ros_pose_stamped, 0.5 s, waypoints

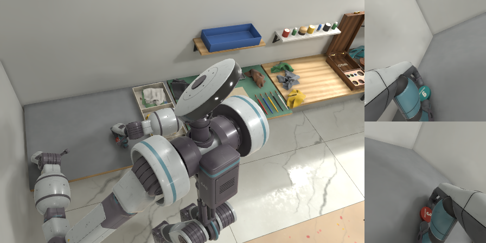R 575 77 -1, 3 1 -100, 100 8 3, 29, tips 24 24 133, 25 92 135, 8 54 93. L 623 491 -1, 2 1 -100, -93 -37 -3, 28, tips 24 -25 133, 25 -92 135, 8 -54 93. Base. Camera -381 511 1531, 45 -42 -78, -58 -81 10
right_pose: {position: {x: 0.5752, y: 0.0775, z: -0.0014}, orientation: {x: 0.678, y: 0.735, z: 0.014, w: 0.006}}
right_gripper: {position: 0.0291}
right_thumb: {thumb_x: 0.0238, thumb_y: 0.0238, thumb_z: 0.1327}
right_index: {index_x: 0.0249, index_y: 0.0922, index_z: 0.1345}
right_middle: {middle_x: 0.0084, middle_y: 0.0545, middle_z: 0.0928}
left_pose: {position: {x: 0.6227, y: 0.4911, z: -0.0010}, orientation: {x: -0.827, y: 0.562, z: -0.007, w: 0.011}}
left_gripper: {position: 0.0282}
left_thumb: {thumb_x: 0.0240, thumb_y: -0.0245, thumb_z: 0.1330}
left_index: {index_x: 0.0246, index_y: -0.0920, index_z: 0.1347}
left_middle: {middle_x: 0.0085, middle_y: -0.0542, middle_z: 0.0928}
base: {forward: 0.0000, left: 0.0000, turn_left: 0.000}

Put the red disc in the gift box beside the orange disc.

right_pose: {position: {x: 0.5752, y: 0.0774, z: -0.0044}, orientation: {x: 0.678, y: 0.734, z: 0.015, w: 0.008}}
right_gripper: {position: 0.0217}
right_thumb: {thumb_x: 0.0248, thumb_y: 0.0280, thumb_z: 0.1331}
right_index: {index_x: 0.0254, index_y: 0.0858, index_z: 0.1347}
right_middle: {middle_x: 0.0084, middle_y: 0.0540, middle_z: 0.0903}
left_pose: {position: {x: 0.6228, y: 0.4912, z: -0.0039}, orientation: {x: -0.827, y: 0.562, z: -0.005, w: 0.010}}
left_gripper: {position: 0.0210}
left_thumb: {thumb_x: 0.0240, thumb_y: -0.0293, thumb_z: 0.1329}
left_index: {index_x: 0.0246, index_y: -0.0870, index_z: 0.1347}
left_middle: {middle_x: 0.0085, middle_y: -0.0537, middle_z: 0.0898}
base: {forward: -0.0001, left: 0.0001, turn_left: 0.000}
